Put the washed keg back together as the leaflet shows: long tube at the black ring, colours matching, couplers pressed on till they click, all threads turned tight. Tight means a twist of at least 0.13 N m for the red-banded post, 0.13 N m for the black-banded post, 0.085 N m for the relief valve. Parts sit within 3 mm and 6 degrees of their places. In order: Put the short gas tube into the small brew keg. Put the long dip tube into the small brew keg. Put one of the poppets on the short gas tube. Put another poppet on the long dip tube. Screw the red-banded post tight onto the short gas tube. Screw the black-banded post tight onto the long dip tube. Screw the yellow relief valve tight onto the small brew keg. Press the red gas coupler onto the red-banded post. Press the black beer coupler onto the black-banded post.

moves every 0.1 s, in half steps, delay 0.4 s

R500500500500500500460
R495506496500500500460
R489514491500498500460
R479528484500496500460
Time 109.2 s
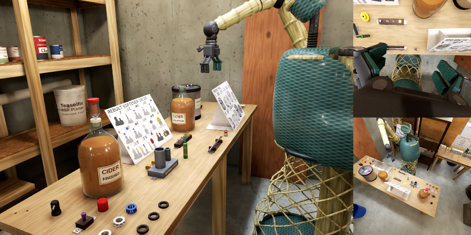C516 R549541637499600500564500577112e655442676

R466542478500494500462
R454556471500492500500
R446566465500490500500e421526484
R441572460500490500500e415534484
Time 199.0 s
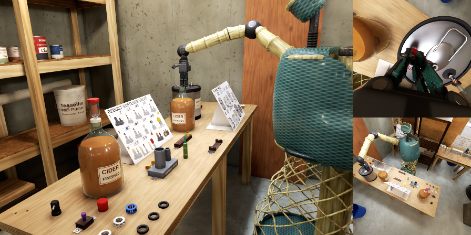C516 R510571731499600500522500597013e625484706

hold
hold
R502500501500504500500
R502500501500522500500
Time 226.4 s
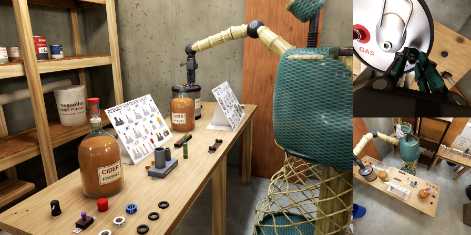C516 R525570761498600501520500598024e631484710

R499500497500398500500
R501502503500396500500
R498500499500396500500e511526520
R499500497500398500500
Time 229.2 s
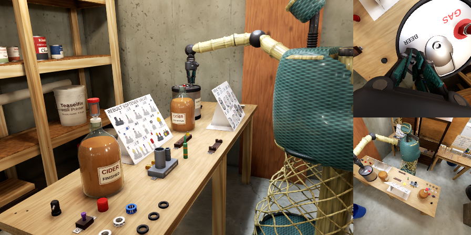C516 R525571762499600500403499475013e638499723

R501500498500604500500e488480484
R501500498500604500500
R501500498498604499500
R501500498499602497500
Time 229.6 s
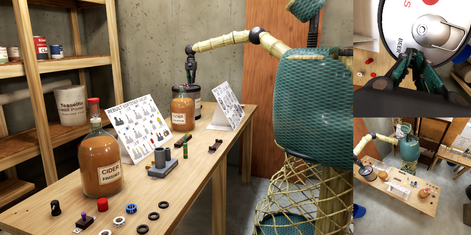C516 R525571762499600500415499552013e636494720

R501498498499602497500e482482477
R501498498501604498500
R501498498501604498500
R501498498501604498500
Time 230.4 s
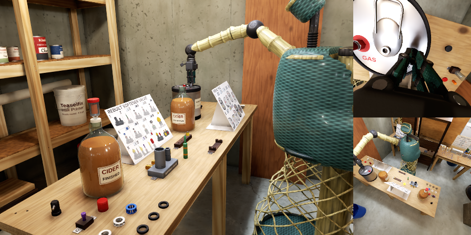C516 R524571762499600500555501584013e629484709

R501498498501604498500
R501498498501604498500e473488464
R500498500501604498500
R502498501501602498500
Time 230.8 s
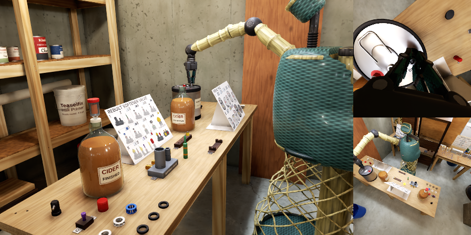C516 R524571762499600500598502519013e624480702

R502498501501602498500
R503498499501604498500
R501498498501604498500e468498464
R500498500501604498500
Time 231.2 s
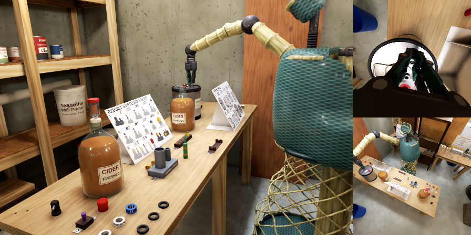C516 R524571761499600500582501443013e618477694

R502498501501602498500
R502498501501602498500
R502498501501596498511
R502498501501560498500
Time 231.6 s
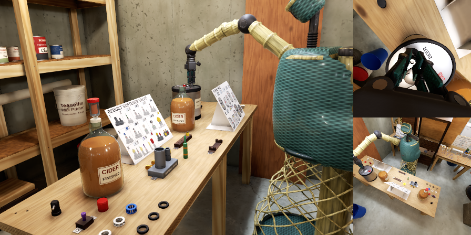C516 R524571761499600500516500401013e610476686

R501500498
hold
R499500497500492500500
R501500498500456500500
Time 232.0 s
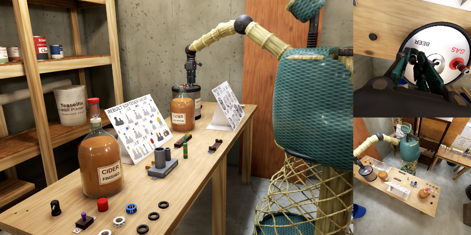C516 R524571762499600500451500413020e603477678

R500500500500416500500e529492533
R500500500500400500500
R502498501500396500500
R501498498500396500500
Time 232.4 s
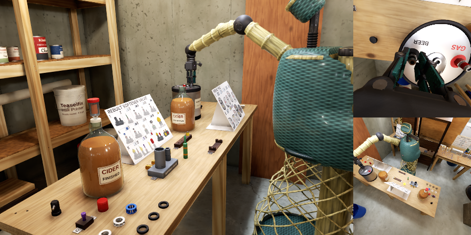C516 R525571761499600500445500416024e602478677

R498498499500396500500e537500541
R500500500500398500500
R500500500499398502500
R498498499499396502500
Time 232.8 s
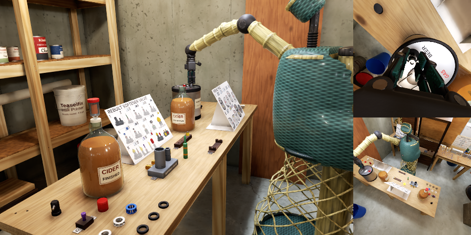C516 R525571762500600500514500401024e609476684

R500498500500396500500
R501500498500398500500e530514540
R501502498498398499500
R500500500498398499500
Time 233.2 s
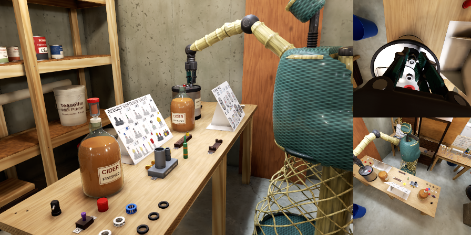C516 R525571762499600500580501441024e616476692

R498498499500396500500
R499498497500396500500e527518536
R501500498499398502500
R502502501499398502500
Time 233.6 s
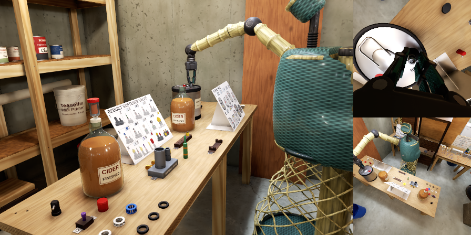C516 R525571762499600500597501526024e623479701

R500500500500396500500
R499498497500396500500
R499498497500398500500e518526528
R500500500500398500500
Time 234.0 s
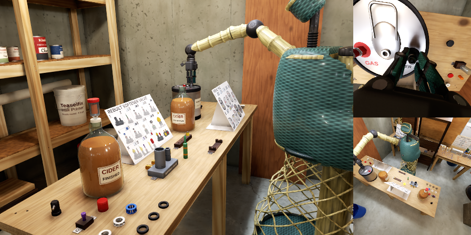C516 R525571762499600500549501587024e628483708

R499500502500396500500
R499500497500396500500
R499500497500398500500e514526524
R500498500500398500500
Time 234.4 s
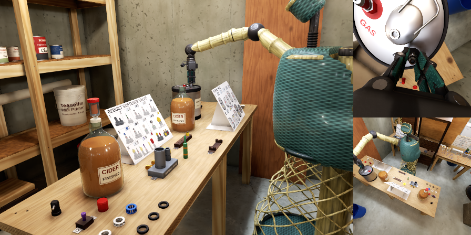C516 R525571761500600500471500596024e632488714

R500500500500396500500
R499500497500396500500
R499498497498404499500e512524516
R501500498498442499500
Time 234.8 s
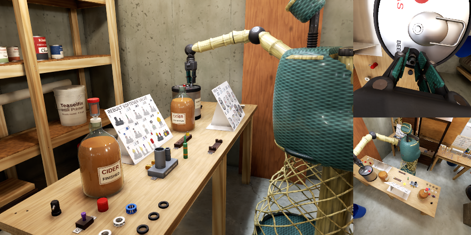C516 R525571762500600500411500546024e635493719

R502502501500480500500
R500498500
hold
hold
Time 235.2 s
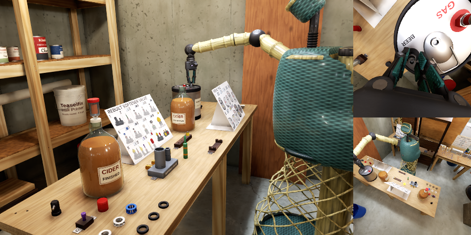C516 R525571761500600500403500475024e637498723

hold
R500500500
R500500500
hold
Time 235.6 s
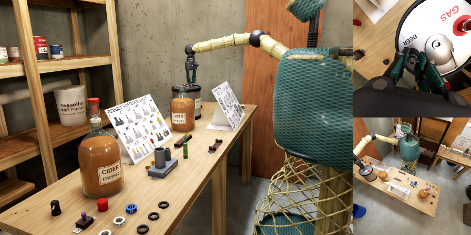C516 R525571761500600500404500471024e638499723

hold
R499502497
R499502497500500500485
hold
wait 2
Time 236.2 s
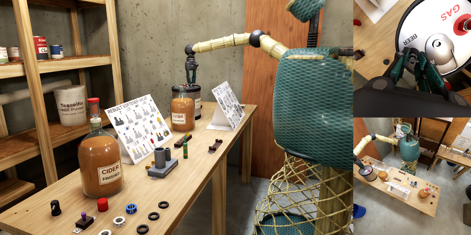C516 R525571762500600500404500472024e638499723

R501498498500508500500
R501500498500544500495
R501500498500580500500
R501500498500596500500e491480485
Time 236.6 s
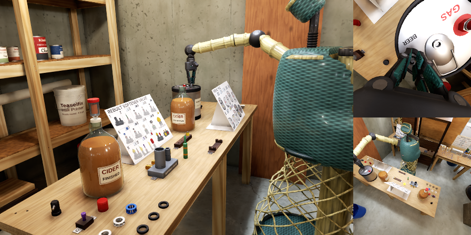C516 R525571762500600500404500472014e638499723

R501500498501600498500
R501500498501602498500e488480482
R501500498503602499500
R500500500501600498500
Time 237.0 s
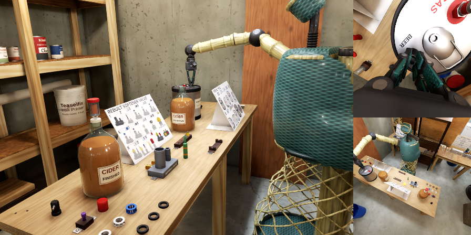C516 R525571762500600500400500504013e637496722

R500500500501600498500
R501500498501600498500e484480477
R501500498501600498500
R500500500501600498500
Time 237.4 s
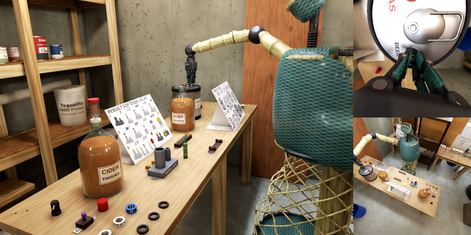C516 R525571762499600500432499573013e635492718

R500500500501600498500e479480473
R500500500501600498500
R500500500501600498500
R500500500501600498500e476484470
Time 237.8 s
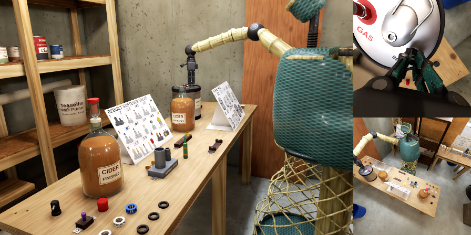C516 R525571762499600500502500600013e631487713

R501500498501600498500
R500500500501600498500
R500500500501594498500
R500500500503558499500e487492481
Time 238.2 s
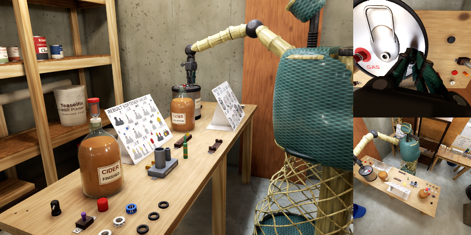C516 R524571762499600500572501570013e627482706

R500500500503520499500
hold
hold
R500500500500524500500
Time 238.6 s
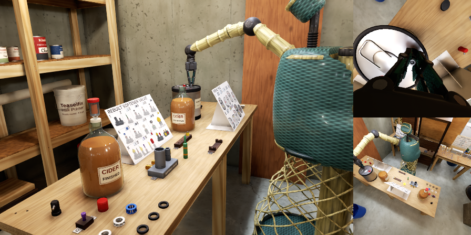C516 R524572762500600499600500502014e621479699

R500500500500546500500
R500500500500552500500
R500500500501554498500
R500500500501554498500
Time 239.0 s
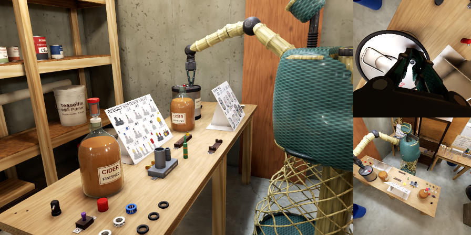C516 R524572761500600500600500494013e621479699

R500500500500552500500
R500500500502532501500
hold
hold
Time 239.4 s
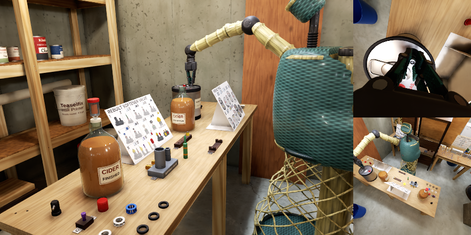C516 R524572761500600500593500464013e618478695

R502500501500500500510
hold
hold
hold
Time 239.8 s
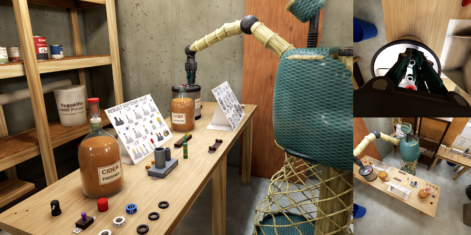C516 R524572761500600500579500438014e615477692

R499498497
hold
hold
hold
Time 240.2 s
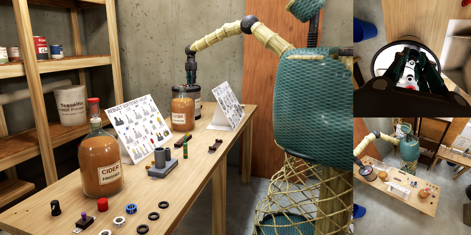C516 R525572762500600500579500438024e616477692

R500488500
R499472497500500500512
R499454488500496500500e511484494
R498442475500488500500e516474489
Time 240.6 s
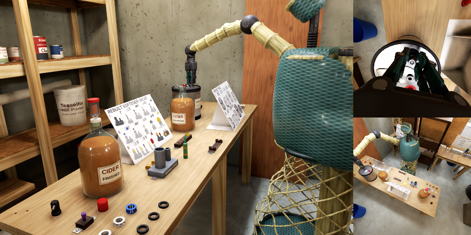C516 R525572762500600500579500438024e616477692

R497438448500478500500e518460475
R493444422501470498500e519450463
R490450406501468498500
R490458401498468499500
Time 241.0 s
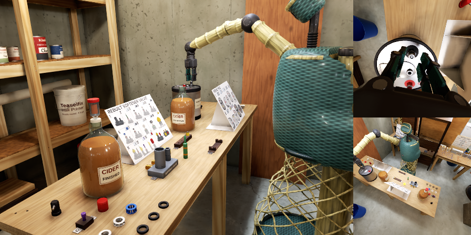C516 R524566761500600500579500439036e617475691

R490462401498466499500
R490464401498466499500
R490466399498468499500
R491470397498468499500e520468465
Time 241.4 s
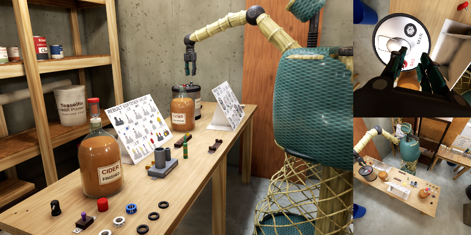C516 R523553742500600501591500460036e621464683

R489476397498466499500e518472469
R489482397498466499500e515476467
R490490395498466499500e510478467
R490494395498468499500e508482468
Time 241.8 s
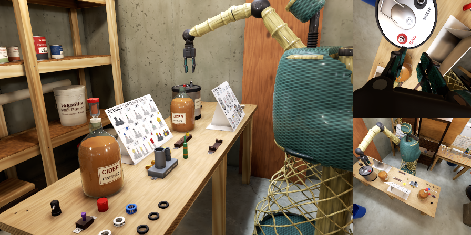C516 R521545720500600501599500484036e625455673

R490500395499468502500e504484471
R488508394499466502500e502488472
R490516395498466499500e495492476
R489522397498468499500e491496476
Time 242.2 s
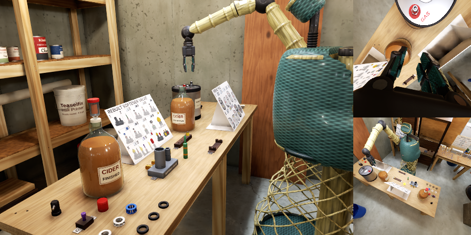C516 R519542697501600501599499510036e628449666

R490528399498468499500e488500477
R491534402498468499500e485502480
R491540404498468499500e481504483
R492546406500466500500e477508483
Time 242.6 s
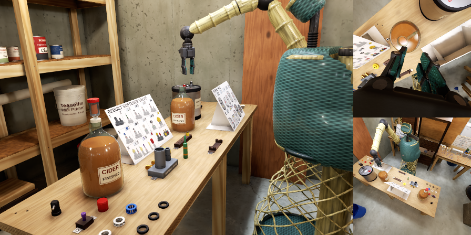C516 R516544673500600501594500535036e629446659

R491558413499466502500
R492566420497468501500
R495578434498468499500
R496588446498468499500
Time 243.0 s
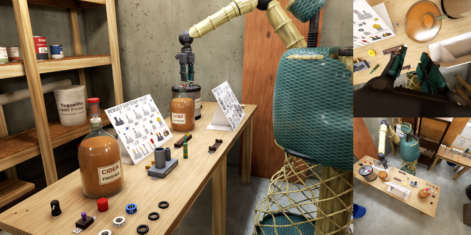C516 R514553651500600501582499558036e625446653

R496596459497466501500
R499600473499466502500e453542516
R500602485500468500500e453548523
R499604493500468500500
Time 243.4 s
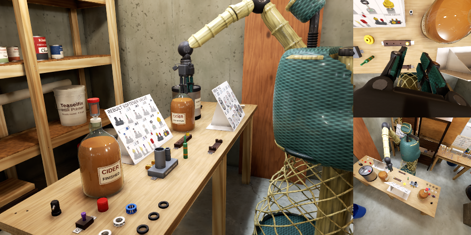C516 R513569635500600501564499577036e617451650

R499606497499468502500
R503602499499468502500
R502588501499472502500
R500572500500478500500e469544515
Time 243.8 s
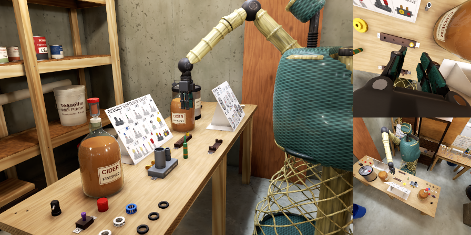C516 R512591630501600501543499590036e606460653

R500552500500488500500e476532509
R502534501e485516500
R503514499e495506498
Re501500498
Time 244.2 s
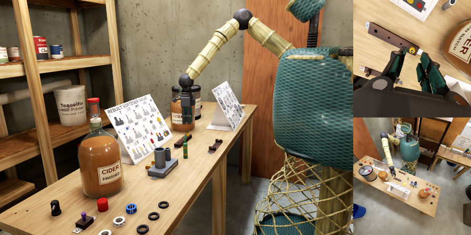C516 R512613630500600500521500598036e596472656

hold
hold
R499518502
R497534503
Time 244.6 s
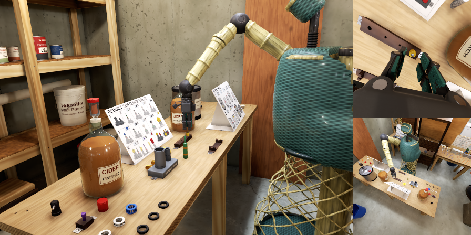C516 R513619629500600500518500598036e593477657

R497538501
R501530498
R503522499
R502516501
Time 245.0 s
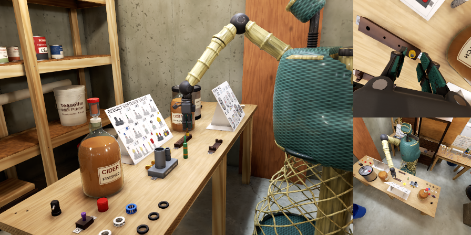C516 R513620630500600500518500598036e592477657

R500510500
R500506500
hold
hold
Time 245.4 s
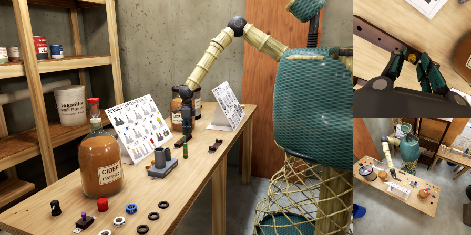C516 R512628630500600500518500598036e589481656

R500500500502500501476
hold
hold
hold
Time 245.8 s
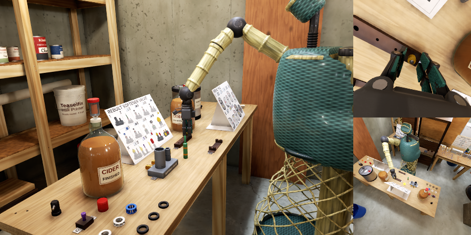C516 R512629630500600500518500598036e588482656

R500500500
hold
R500498500500500500495
R500490500e506498511
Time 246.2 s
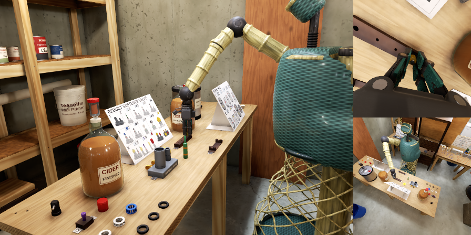C516 R512629630500600501518499598016e588482655

R500482500e509492513
R500472500e513486506
R500468500e515482505
R501478498e510488502
Re504496502
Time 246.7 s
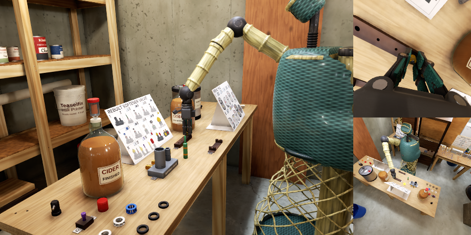C516 R512628630500600501518499598016e588482656

hold
hold
R500498500498454499500
R500500500498410499500
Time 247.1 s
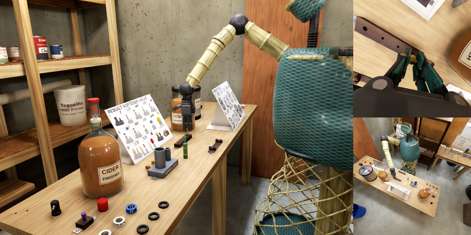C516 R512622630500600501518499598016e591478657

R501502503500398500500
R500498500500404500500
R499486497500440500500
R500474500500476500500e513500521
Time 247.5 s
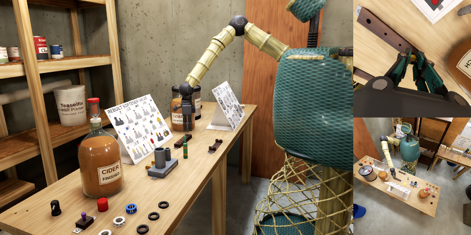C516 R512622630500600500493500600016e591480660

R502456501500484500500e520488520
R500438500500478500500e526480520
R501420503500472500500e533476524
R502410505499468497500e540474529
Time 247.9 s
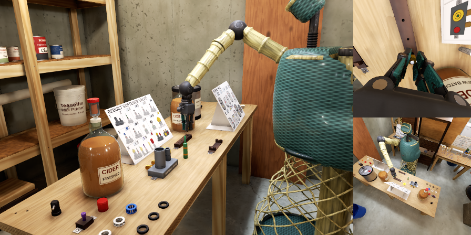C516 R512621630500600501441500580016e593485672

R508406512499466497500e544476533
R513408521500464500500e547476537
R517414532500464500500e552480541
R521418540499464497500e555484544
